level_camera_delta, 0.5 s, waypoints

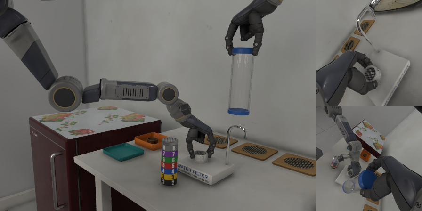R 233 -11 730, -1 100 0, -67 0 74, 52, tips 16 13 124, 24 79 125, 7 80 126, -10 43 56, -22 42 51. L 143 327 825, 2 100 -4, -96 0 -27, 40, tips 16 -19 124, 25 -75 126, 6 -75 125, -11 -43 56, -22 -42 51. Base. Camera 388, 0 19 98, 100 -1 0

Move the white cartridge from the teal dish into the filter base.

R500500500500500500485t504539489i498480496m500480495r500500500l500500500 L499501498500500500524t499512500i499487500m500485500r500502504l500502503 B500500500
